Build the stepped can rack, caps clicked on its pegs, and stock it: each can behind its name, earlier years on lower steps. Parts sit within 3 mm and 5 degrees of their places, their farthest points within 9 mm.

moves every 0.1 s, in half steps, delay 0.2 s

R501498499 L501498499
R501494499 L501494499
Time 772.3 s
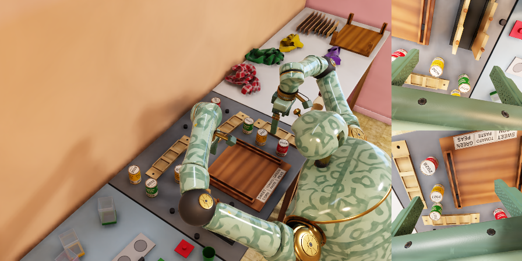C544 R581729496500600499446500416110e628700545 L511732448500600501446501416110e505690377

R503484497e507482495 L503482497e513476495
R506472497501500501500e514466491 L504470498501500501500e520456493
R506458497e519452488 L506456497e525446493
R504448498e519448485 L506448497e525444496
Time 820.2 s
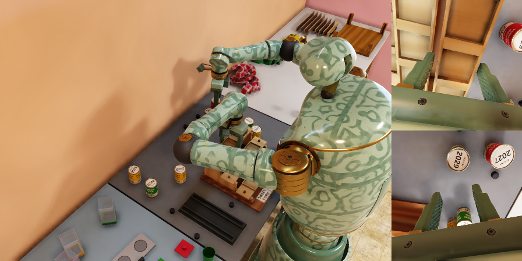C544 R528753557501600500522500598046e599695570 L538760497500600500418500557067e498702437

R498500499500502500500 L500494500
R490506497502508504500 L498474499500502500500
R478512495504514508500 L497452495499506502500
R467518493504520514500 L487442481497512503500
R458524491504526517500 L470446467495518503500
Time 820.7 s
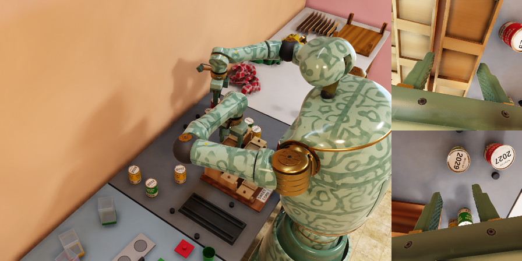C544 R527754556500600501524500597046e598695570 L538758497500600500418500558067e497701437

R454526490507530516500 L453468447495520503500
R452526491509530518500 L439492433493522505500e473498430
R452528491510530519500 L432508425493524505500e476514417
R454526493511530517500 L429516422495524506479e479518410
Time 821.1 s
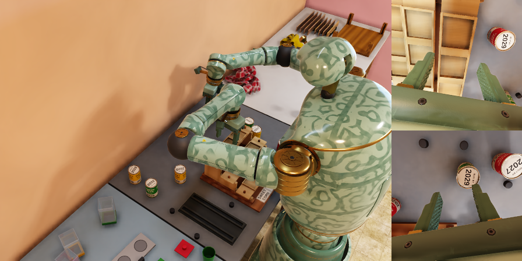C544 R518759555490599505542499591046e595700567 L532748490498600498426500567067e493692431

R454526493513530516500 L428518421495524506500e485518406
R455528491513530516500e468512470 L426520420494524508500e492518404
R455526494513530516500e463500469 L428520421494524508500e499518405
R457524495514530514500e460498464 L431520421495526509500
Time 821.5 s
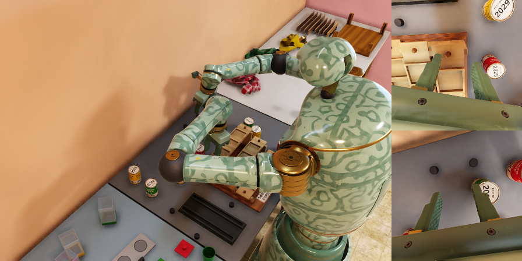C544 R508765553480596517561499579046e589706562 L516751474493600495439499579046e489696412

R458526494514530512500e457502458 L435522428496524507500
R461526493514528512500e456500453 L442526438496520507500
R468520494512522510500e462500458 L464534459498516506500
R477512496509516508500e471500466 L480540478499512504500
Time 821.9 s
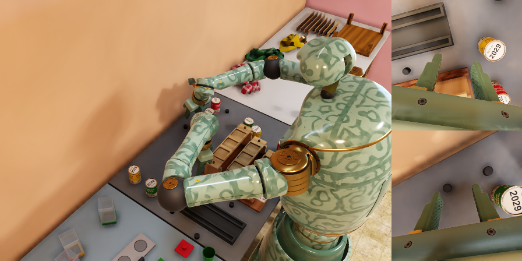C544 R498771552476592531577499564046e580707554 L501755457486599494455499589046e490700391

R490506499505510504500 L492528491499508502500
R497500500 L498508499499502502500
L503498500
hold
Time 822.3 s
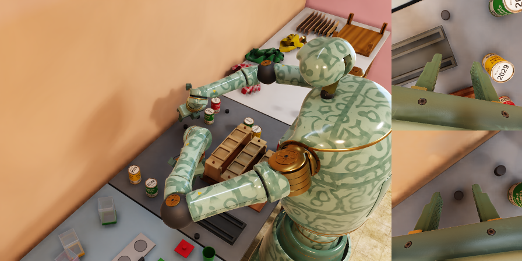C544 R493774551475588541585499553046e575707546 L495763451483598494463500593046e492705384

R500502500 L500502497500502500500
R500516500 L486510486499506502500
R500532497e493506489 L472522468499512504500
R501542496e492506485 L459534452499518504500
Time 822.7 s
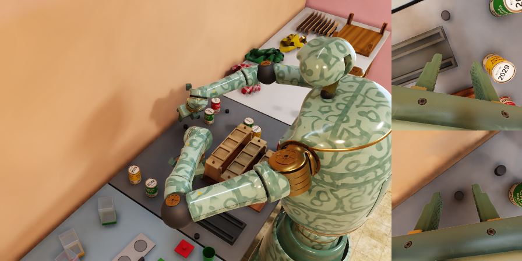C544 R493774551475588541585499553046e575707546 L495763451482598493464500593046e492705384

R500544497e491510482 L451540443499522507500
R501536498e494510485 L454536449499520507500
R501524498e496508489 L467526462499514504500
R500512500e497502495 L483512480500508503500
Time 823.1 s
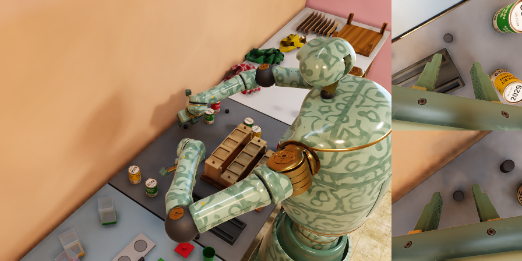C544 R493783551475588541585499553046e573709543 L487770442478597495475500597046e496707373

R502504501e498500499 L495504491
hold
R501498498502500501460
R501498498500500500460
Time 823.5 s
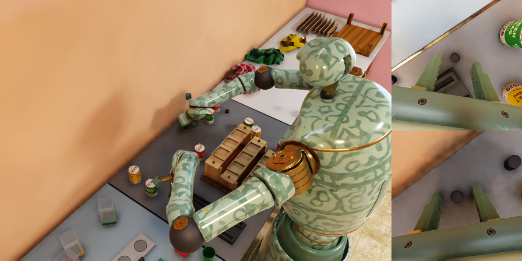C544 R493786551475588541585499553046e572710542 L482773436476597496483500598046e499707368

R502498501500500500472
hold
R501496498
R503480497
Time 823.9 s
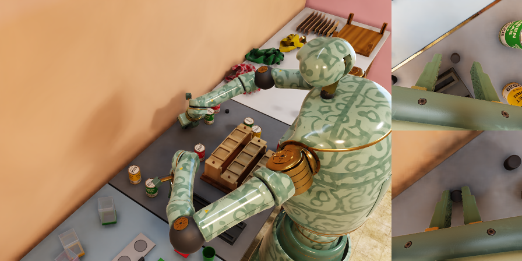C544 R493786551475588541585499553016e572710542 L482773436476597496482500598046e499707368

R508460496500502500500e499462517
R530450489500508500500
R553448477500512500500
R574450468500514497500
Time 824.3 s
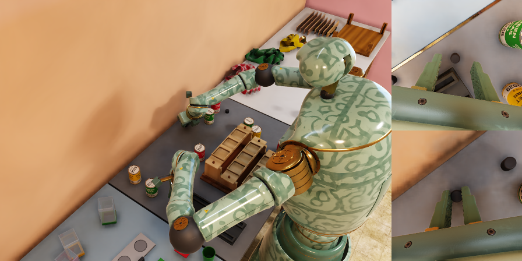C544 R493782551475587541585500552016e573706544 L482773436476597496482500598046e499706368

R586452463500514497500
R590452458501514498500e520436532
R592454459500516497500e515434523
R592454459500516497500
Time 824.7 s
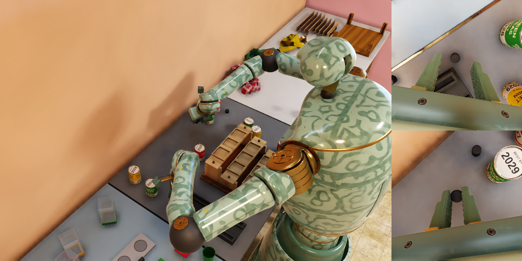C544 R507771544478587544589500545016e578695554 L482773436476597496482500598046e499706368

R590454461500516497500
R592452459500516497500
R590454458498516499500
R589454460500516500500
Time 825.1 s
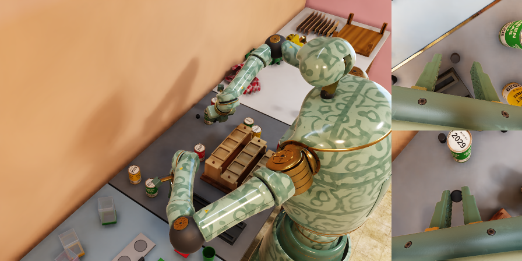C544 R526761536483587546594500535016e582683558 L482773436476597496482500598046e499707368

R589456460501514498500
R579464465500512497500
R564478470500512497500
R544502479501510498500
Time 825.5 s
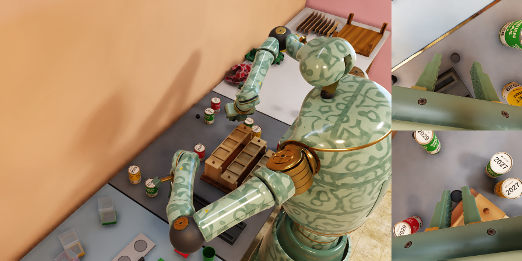C544 R545752527488587547597500524016e584676560 L482773436476597496482500598046e499707368

R524522487500508500500
R511520493
R504508498
hold
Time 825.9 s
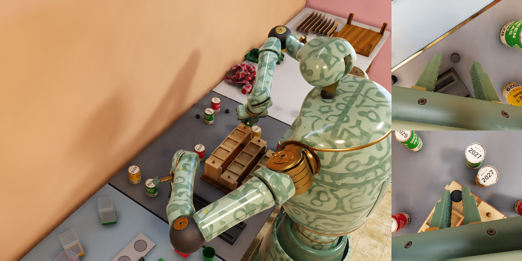C544 R555751522492587548599500517016e583676559 L482773436476597496482500598046e499707368

hold
R500504497
R500510497
R498514499
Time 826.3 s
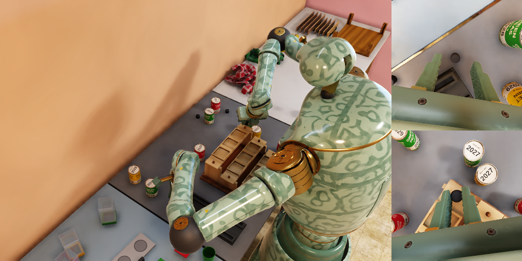C544 R555752522492588547599500517016e583677559 L482773436475597496482500598046e499707368

R500518500
R500520500
R500520500
R502518501
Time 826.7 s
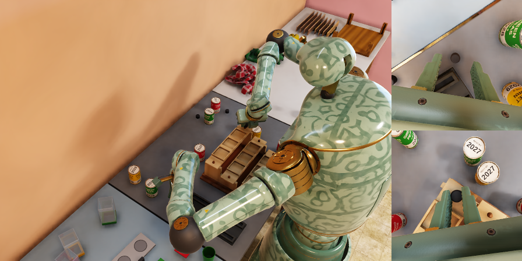C544 R555756522492588548599500517016e582679559 L482773436475597496482500598046e499707368

R500516503
R500518506
R500522506498500499500
R500524506
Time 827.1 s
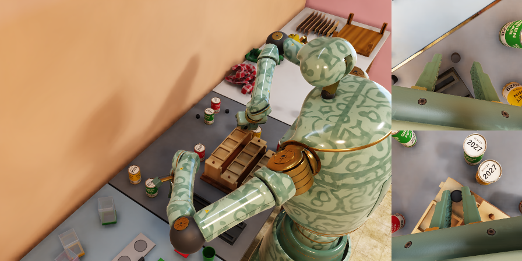C544 R555758522492587548599500517016e582681559 L482773436475597496482500598046e499706368

hold
hold
R500512503
R501502498498500499512
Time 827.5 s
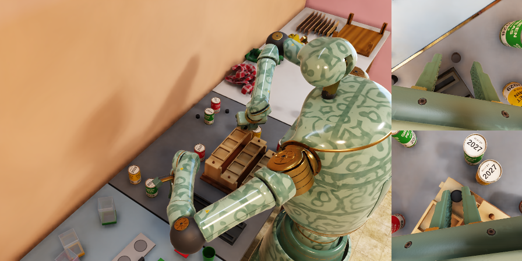C544 R555758522492587548599500517016e582681558 L483773436475597496482500598046e499707368

R501500498
hold
hold
R500496500 L502502501
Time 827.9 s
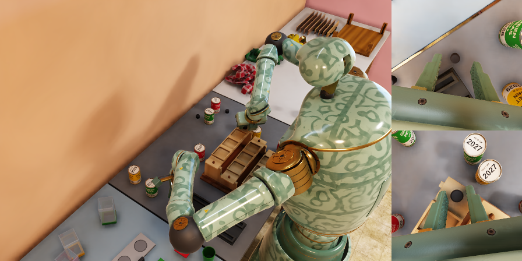C544 R555758522493588548599499517028e582682558 L482773436476597496482500598046e499707368

R500482500497504500500 L499518502
R500466503494510500500 L499532502499500502500
R493466512490518499500 L500542500
R480472520486526498500 L502544501
